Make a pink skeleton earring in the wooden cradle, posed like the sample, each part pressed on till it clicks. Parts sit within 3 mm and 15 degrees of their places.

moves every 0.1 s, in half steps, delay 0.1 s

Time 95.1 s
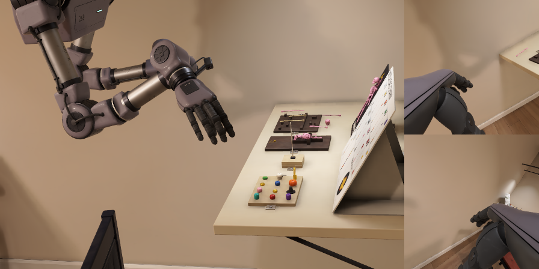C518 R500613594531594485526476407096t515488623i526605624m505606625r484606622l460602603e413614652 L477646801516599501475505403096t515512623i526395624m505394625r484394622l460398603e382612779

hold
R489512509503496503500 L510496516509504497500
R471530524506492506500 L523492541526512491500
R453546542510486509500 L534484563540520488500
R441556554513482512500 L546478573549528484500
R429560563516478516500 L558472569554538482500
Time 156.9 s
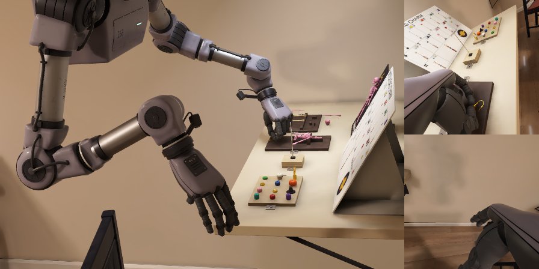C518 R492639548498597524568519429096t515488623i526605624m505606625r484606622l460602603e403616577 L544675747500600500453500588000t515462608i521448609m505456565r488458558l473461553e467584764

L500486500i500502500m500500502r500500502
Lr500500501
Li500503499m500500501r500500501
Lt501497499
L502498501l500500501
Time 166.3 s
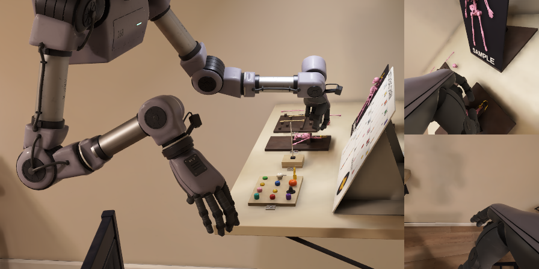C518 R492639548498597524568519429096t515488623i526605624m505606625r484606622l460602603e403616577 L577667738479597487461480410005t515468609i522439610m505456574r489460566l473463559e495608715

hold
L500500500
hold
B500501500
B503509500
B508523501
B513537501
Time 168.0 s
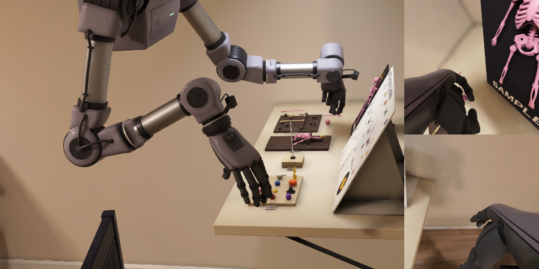C518 R511639577498597524569519430096t515488623i526605624m505606625r484606622l460602603e423616606 L596666768479597487461479410005t515468609i522439610m505456574r489460566l473463559e514608745

hold
L496494518509498486500
L492486535519494468500
L486490548526492454500
L489496559531492445500
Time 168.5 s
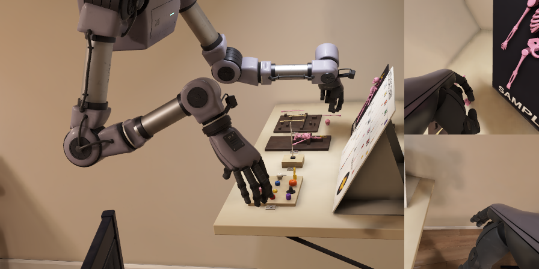C518 R512639577498597524569519430096t515488623i526605624m505606625r484606622l460602603e423616606 L595664772490599494462490408005t515468609i522439610m505456574r489460566l473463559e508610748

L489500578532490447500
L489502596526486460500
L495508610507486492500
L502516610491486522500
L505526592487486532500
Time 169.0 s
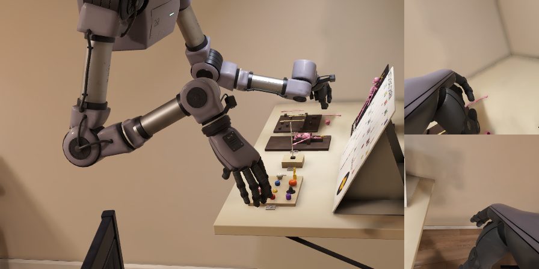C518 R511639577498597524569519430096t515488623i526605624m505606625r484606622l460602603e423616606 L594665795523596516473522406005t515468609i522439610m505456574r489460566l473463559e495610759

L503540562488490530500
L499546535492494518500
L499536516497498508500
L496522505
hold
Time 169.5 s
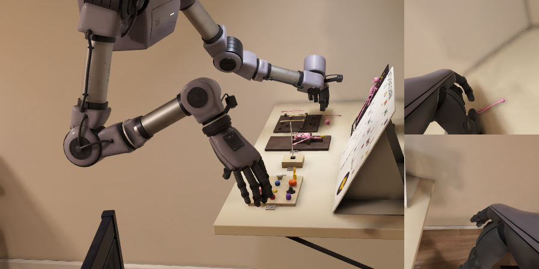C518 R512639577498597524569519430096t515488623i526605624m505606625r484606622l460602603e423616606 L594674811502600508478509403005t515468609i522439610m505456574r489460566l473463559e512603759

hold
hold
hold
L501502498
L499502497
L498500499500498500500
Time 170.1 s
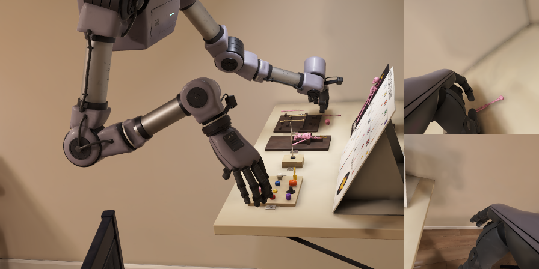C518 R512639577498597524569519430096t515488623i526605624m505606625r484606622l460602603e423616606 L594675811502600509478509403005t515468609i522439610m505456574r489460566l473463559e513603758

L500500500
hold
L500500500
L502504501
L508512501
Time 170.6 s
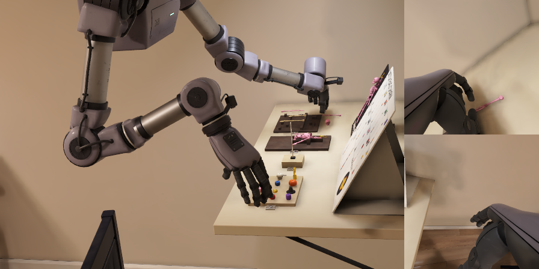C518 R512639577498597524569519430096t515488623i526605624m505606625r484606622l460602603e423616606 L593675811502600509479509403005t515468609i522439610m505456574r489460566l473463559e513603758

L513516498
L507516498
L500514500
L498512499
L500508500
